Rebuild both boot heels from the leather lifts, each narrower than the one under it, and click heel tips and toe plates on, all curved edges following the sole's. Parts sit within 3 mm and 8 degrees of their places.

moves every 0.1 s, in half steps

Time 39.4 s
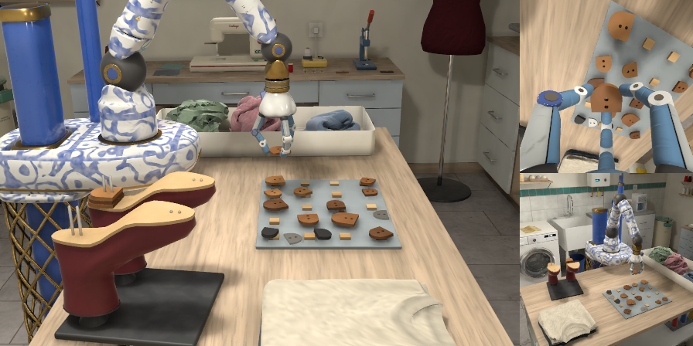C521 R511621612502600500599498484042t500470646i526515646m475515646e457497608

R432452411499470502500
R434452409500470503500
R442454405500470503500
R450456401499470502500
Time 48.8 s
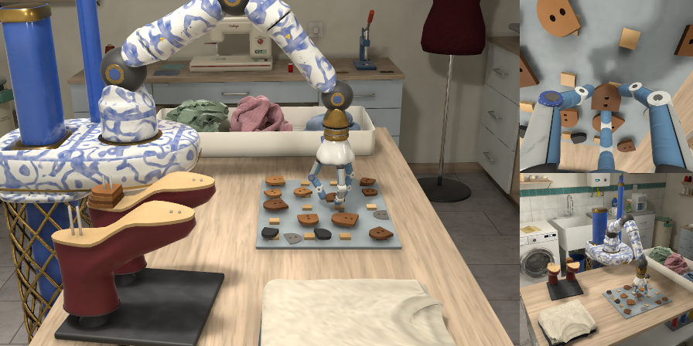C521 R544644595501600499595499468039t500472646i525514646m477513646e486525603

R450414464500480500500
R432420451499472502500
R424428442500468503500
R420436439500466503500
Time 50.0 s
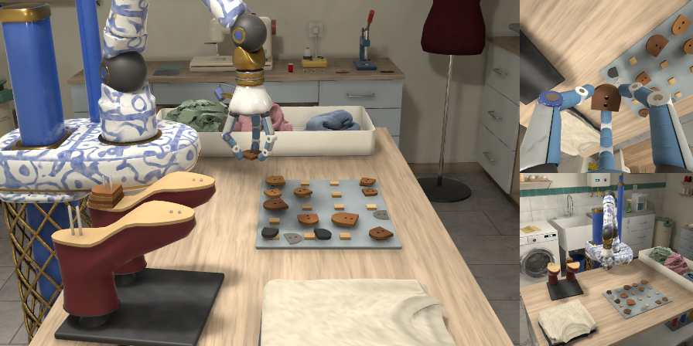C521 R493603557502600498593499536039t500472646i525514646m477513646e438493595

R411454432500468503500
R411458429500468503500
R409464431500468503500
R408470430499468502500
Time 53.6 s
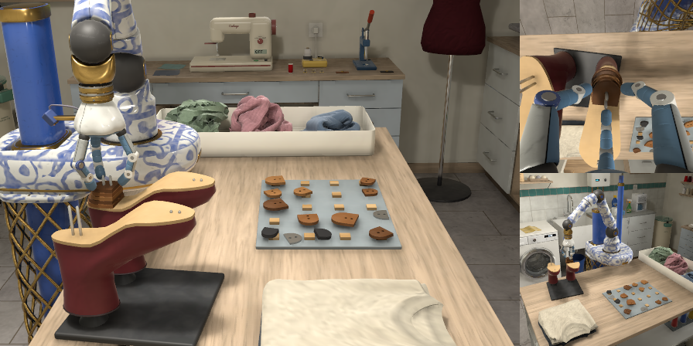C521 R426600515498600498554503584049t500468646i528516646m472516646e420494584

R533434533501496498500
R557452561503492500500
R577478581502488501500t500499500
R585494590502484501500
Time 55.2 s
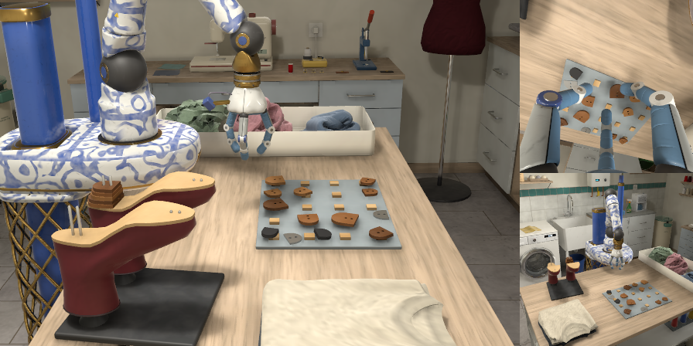C521 R492611581498600498516502599047t500468647i528516647m473516647e439492599

R576552585502484497500
R580554583501484498500
R578556582501484498500
R577562581502484497500
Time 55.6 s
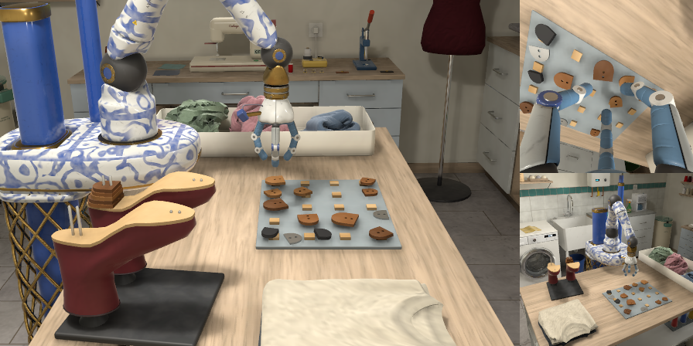C521 R511624603499600499502501600047t500468647i528516647m473516647e458500597

R573568576502484497500
R560568563501488498500
R545564550501492498500
R527550528
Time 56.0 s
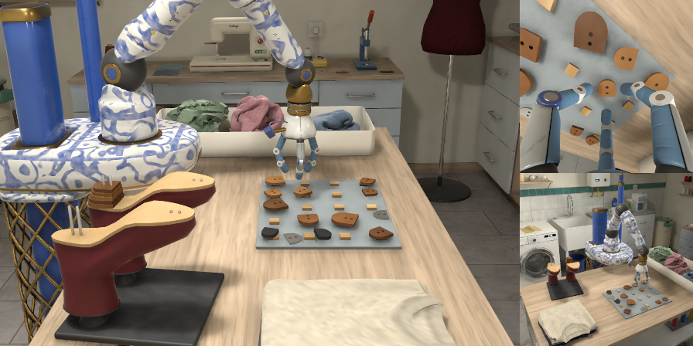C521 R524638617499600500493500600047t500468647i528516647m473516647e476513601

R512536511
R502518504
hold
R500500500
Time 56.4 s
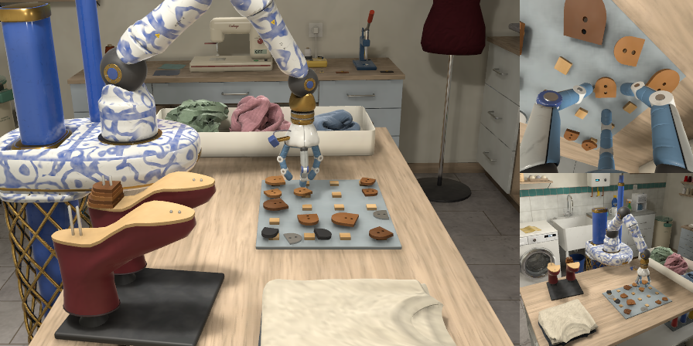C521 R526643618500600500492500600047t500468647i528516647m473516647e479516602

hold
R500502500
R500510500
R501518498500498497500
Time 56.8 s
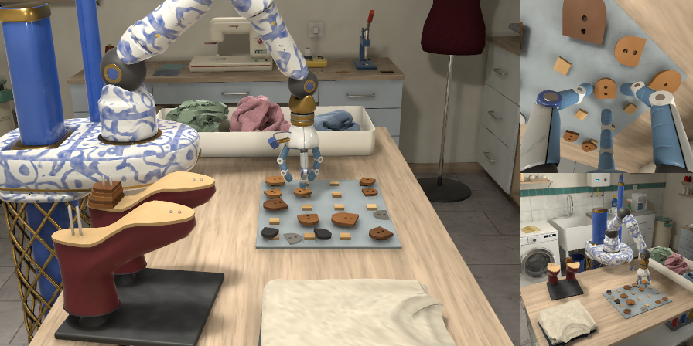C521 R526644618500600500492500600047t500468647i528516647m473516647e480517602

R501528498
R501534498
R501528498
R500518500t500504500i497499500m503498500
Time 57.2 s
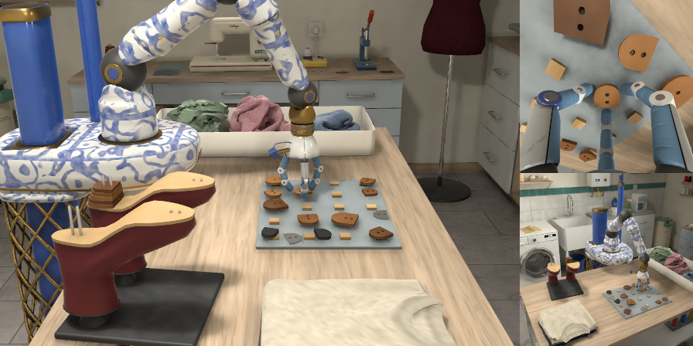C521 R526651618501600500492500600047t500468647i528516647m473516647e483520603

R499510502t500506500i495497500m505497500
R500504500t500506500
Rt500505500i496497500m504497500
Rt500504498i496498498m504497498
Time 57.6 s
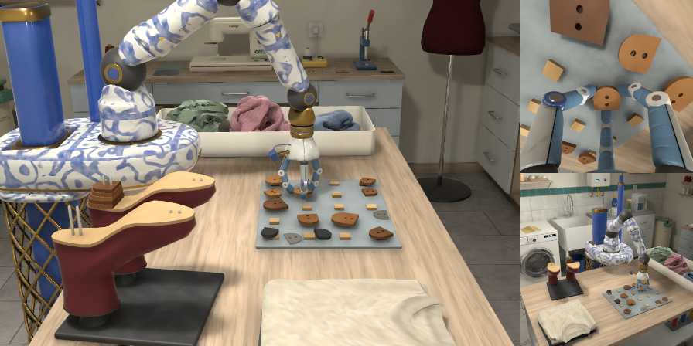C521 R526652618501600500491500600038t500474647i524514647m476514647e484521603

Rt500508496i490494495m511494495
Rt500512495i485491493m516491492
R500498500t500513495i484491493m517491492
R500484500
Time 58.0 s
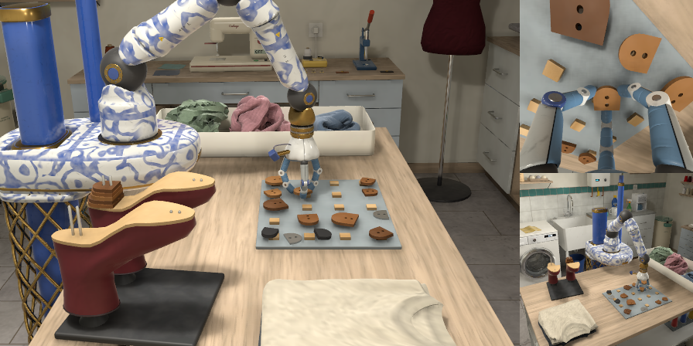C521 R526651618501600500492500600035t500475646i523513646m478513646e483521603

R497466498
R485440486500504500500m516490493
R473418472500506500500
R459414451500512500500
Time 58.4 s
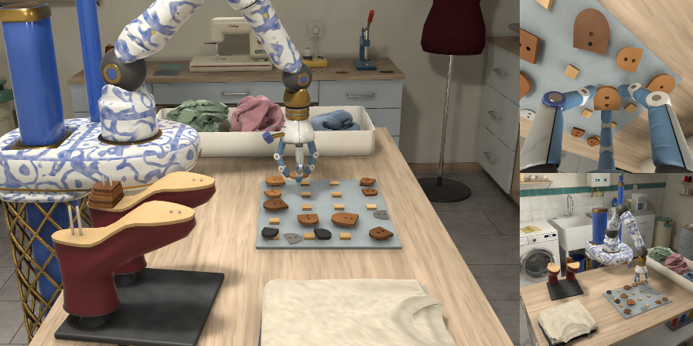C521 R522637614502600500495501600035t500475646i523513646m478513646e475512601

R446422436500516500500
R437430427500518503500
R433436423500518503500
R429440421500518503500
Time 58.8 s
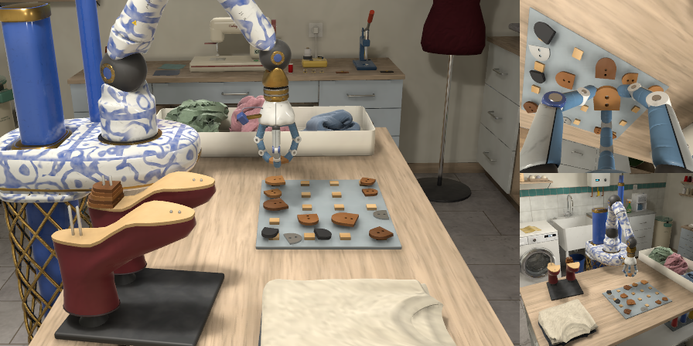C521 R508622597502600499509501600035t500475646i523513646m478513646e456499597

R429444418500518503500
R430448417500518503500
R429450415500518503500
R430450414500518503500
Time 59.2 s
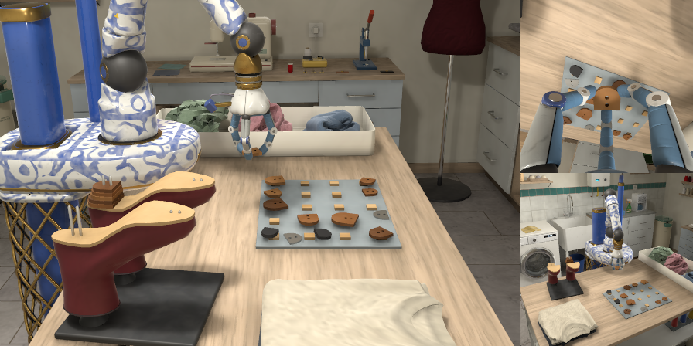C521 R492610579501600499523500597035t500475646i523513646m478513646e438491598

R433450413500518503500
R434452412500518503500
R430452411499518502500
R424454415499520502500
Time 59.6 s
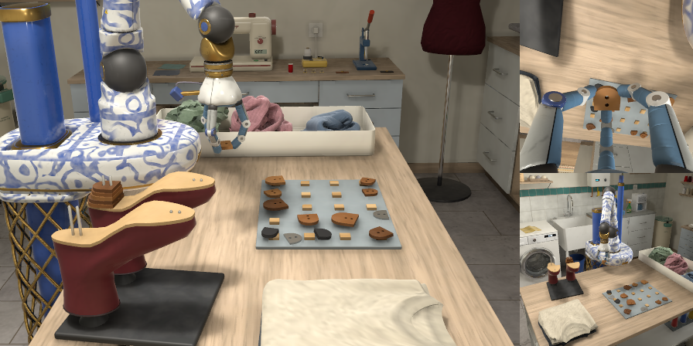C521 R477599560501600499536500593035t500475646i523513646m478513646e428488603

R421458419499520502500
R420464417499518502500
R421470412500518503500
R422480408500518503500
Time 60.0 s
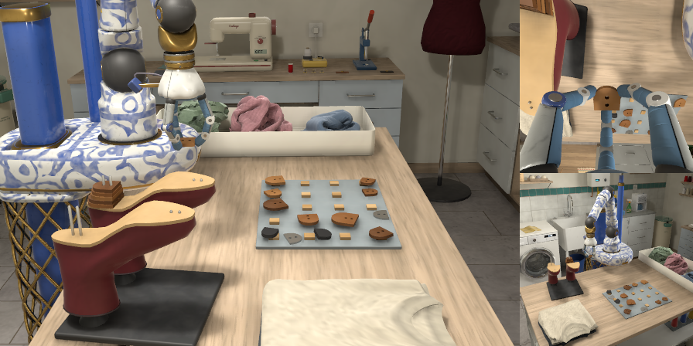C521 R459592541500600500549500587035t500475646i523513646m478513646e424488603

R422492408499518502500
R422502408499518502500
R422508411499518502500
R432512421499514502500
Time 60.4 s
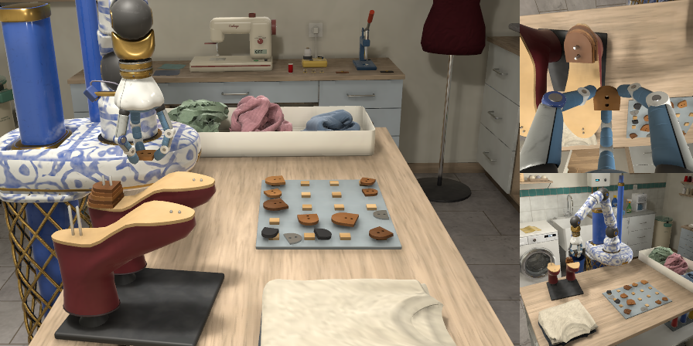C521 R444592524500600500559500581035t500475646i523513646m478513646e422491592

R444510435497510500500
R460506454
R476504472
R490502487
